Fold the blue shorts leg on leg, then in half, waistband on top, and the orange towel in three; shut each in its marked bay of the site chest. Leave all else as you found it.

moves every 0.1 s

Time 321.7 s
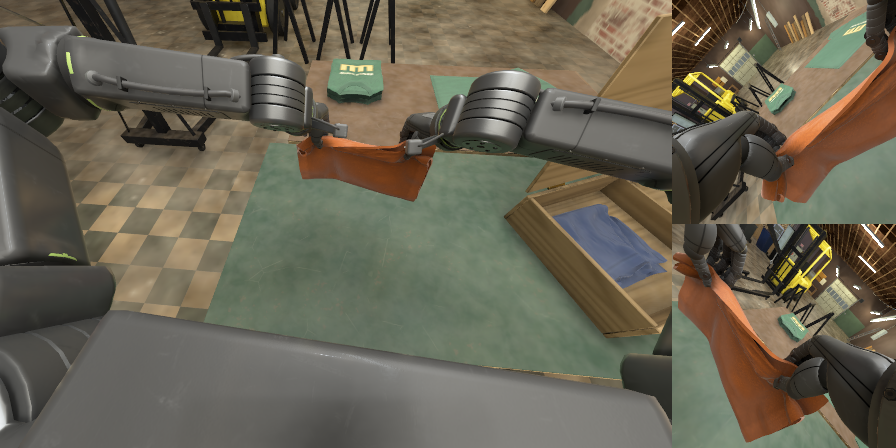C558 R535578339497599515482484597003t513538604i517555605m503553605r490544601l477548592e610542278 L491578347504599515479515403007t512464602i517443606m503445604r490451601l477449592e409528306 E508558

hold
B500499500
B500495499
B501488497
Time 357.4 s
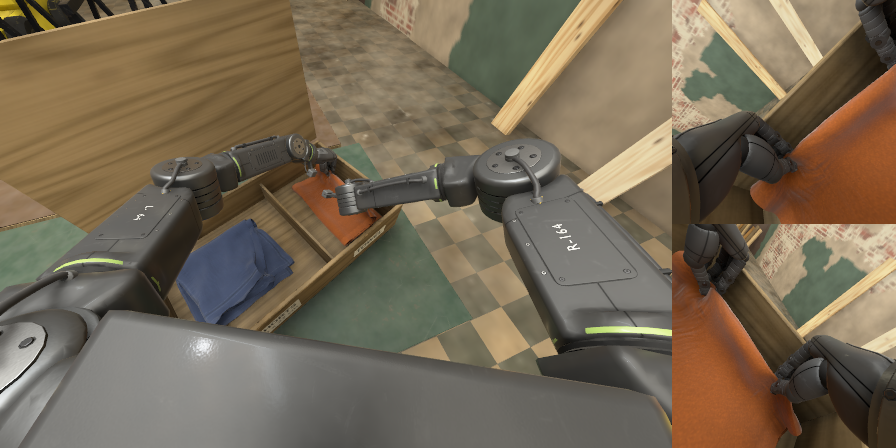C558 R521642357509599515550483585000t513531605i518544606m502543607r489539602l477540591e564561303 L494643390514599510422517440000t513470604i519457606m503458607r489461603l476460591e435576313 E508558

L500501498
hold
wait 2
Rt507546468 Lt507456470i495529482m502516490
Rt504536479i498481490m502489493r500503500l499503501 Lt505464480i497520489m501510493r500497500l499496501
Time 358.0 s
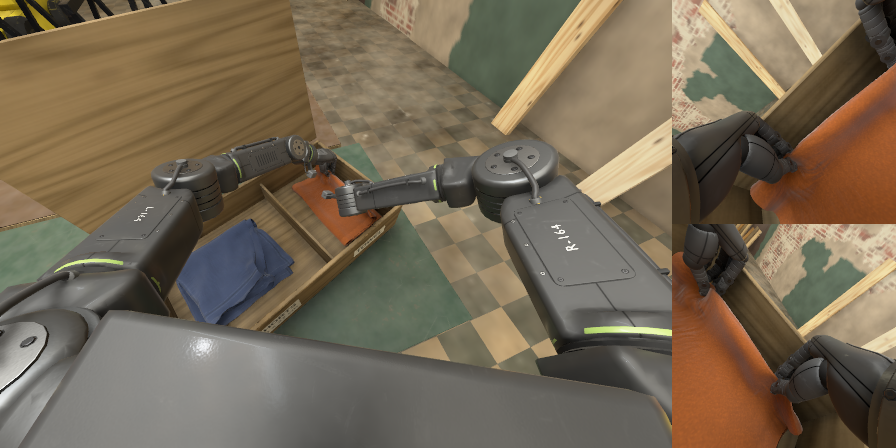C558 R521642357509598515550483585000t514531605i518544606m502543607r489539602l477540591e563561303 L494643390514598510422517439000t513470604i519457606m503458607r489461603l476460591e435577313 E508558

Rt501513494i499498497m501502497r500508500l499509501 Lt502486495i499503497m500497498r500490501l499490501
Rt499495499i500509499m501512499r500514500l500516501 Lt500503500i499490499m499489498r500488500l500486501
Rt499492499i500510499r500510500 Lt500507501i499488500m499488500r500488499l501488500
Rt499490500i500509499m502509499r500509500l501507499 Lt500508501i499490499m499488499l501493499
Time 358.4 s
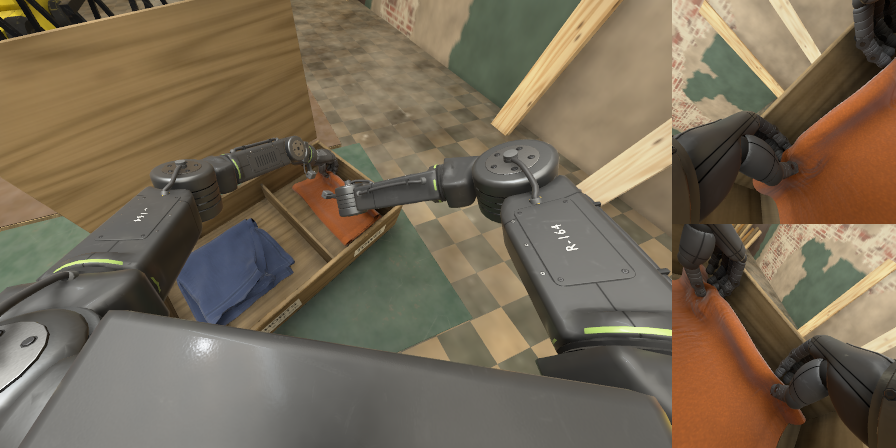C558 R521642358509598515550482585013t513527604i518553605m503554605r489551602l476555592e564561304 L494643390514598511422518440013t513474604i518446606m504452605r489448602l476446592e435577313 E508558

Rt500494501i500505501m501503500l501503499 Lt500505500m499488500l501496499
Rt500498501i500501501 Lt500502500i500500499m498488500
Rt500501500m500499500l500501500 Lt500499500i500502501m498486502r500498500
Li500502501m498484503
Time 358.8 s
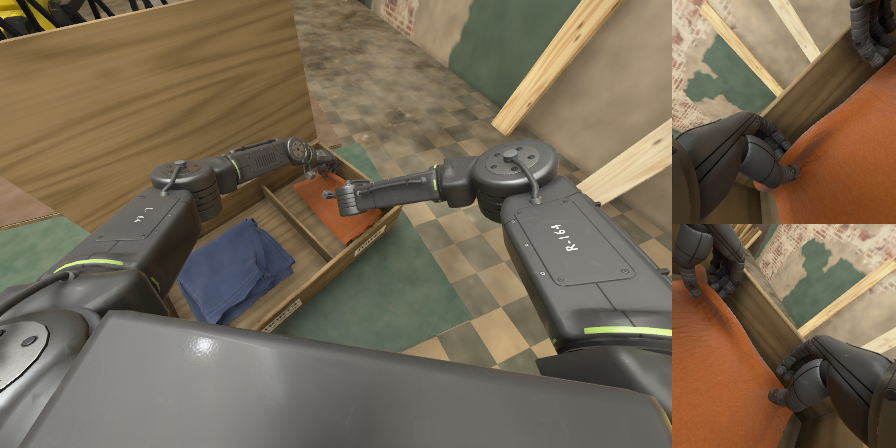C558 R521642358509598515550482585019t512524604i518555606m504555605r489555602l477557592e564561304 L494644390514598511422518440016t513477605i517445605m504452602r489445602l477443591e435577313 E508558

Rt500501500 Lm498483503
Lm498482503
Lm497482503
Lm497483503
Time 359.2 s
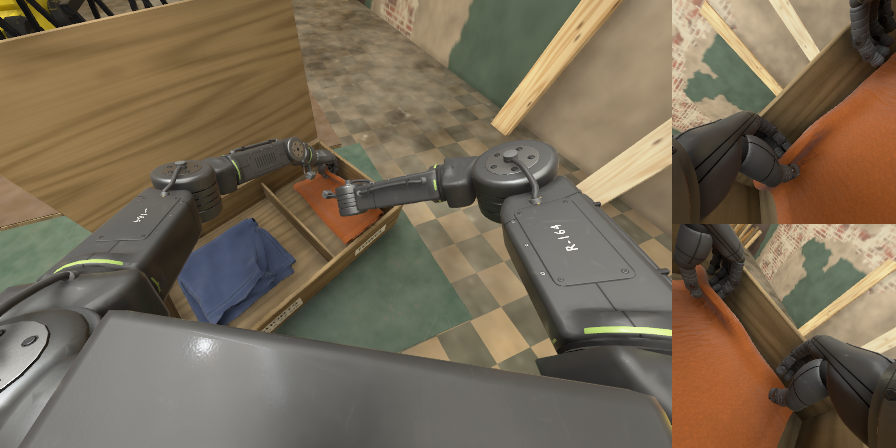C558 R521642358509598515550483585018t512524605i518555606m504555605r489555602l477557592e564561304 L494644390514598511422518440018t513476605i517445606m503447605r489445602l477443591e435577313 E508558

Lm498484502
Lm498485501
hold
Lm499488501
